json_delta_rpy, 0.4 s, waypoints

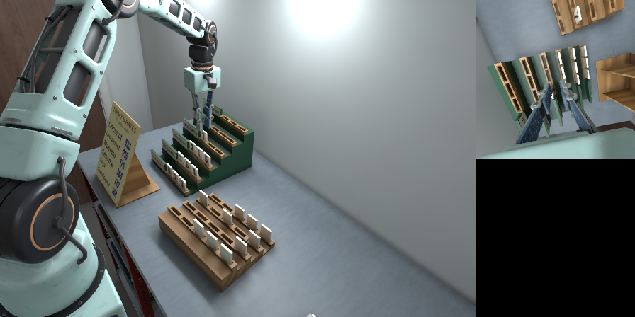R 528 340 1052, 0 0 -100, -100 -3 0, 22. Base. Camera 84 -370 1511, 52 62 -58, 78 -62 5

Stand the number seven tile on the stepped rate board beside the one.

{"arm": {"position": {"x": -83.1, "y": -129.0, "z": -38.3}, "rotation": {"roll": 0.2, "pitch": 0.1, "yaw": 3.3}}, "base": {"forward": -0.2, "left": 0.1, "turn_left": 0.0}}
